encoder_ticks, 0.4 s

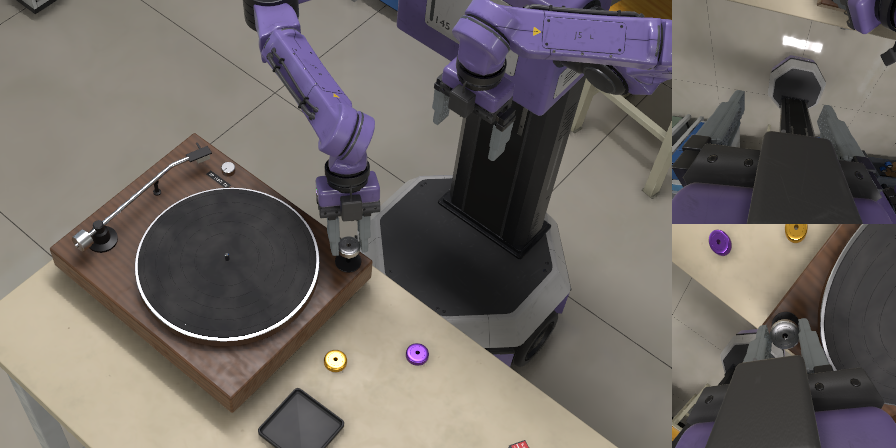R joints 90 8 94 77 56 92 172, 549 89 122, 19 23 -95, 77 -64 0, 37. L joints 160 44 52 112 -5 -112 88, 385 176 326, 0 0 -100, 0 -100 0, 94. Torso joints 680. Camera 1335 721 1573, -45 -38 -81, -66 75 2
3075,2140,3115,2922,2689,3099,4001,37,3870,2544,2643,3319,1988,775,3055,94,680

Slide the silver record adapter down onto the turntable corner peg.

3052,2143,3108,2925,2678,3076,4011,28,3870,2542,2643,3319,1989,775,3056,94,680
